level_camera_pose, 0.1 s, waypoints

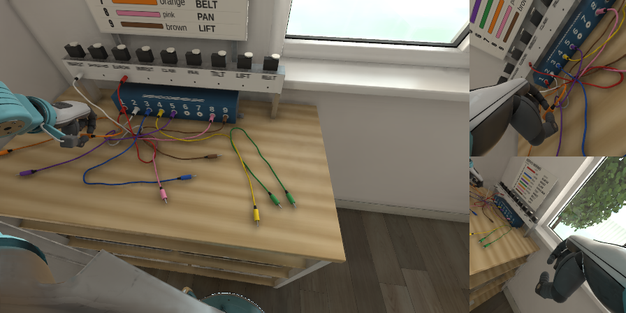R 402 196 106, -15 96 24, -26 -27 93, 10, tips 17 29 106, 18 65 107, 6 44 74. L -374 372 347, -22 97 8, -8 6 -100, 1, tips 18 -35 106, 19 -57 108, 7 -44 63. Base. Camera 451, 0 79 61, 100 0 0
R600549277485596524474473593010t500500500i500500500m500500500 L406593337478597508492506400001t500500500i500500500m500500500 B500500500

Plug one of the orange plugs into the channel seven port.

R600549277485596524473473592011 L412592338481597512475507403000t501488493i502511493
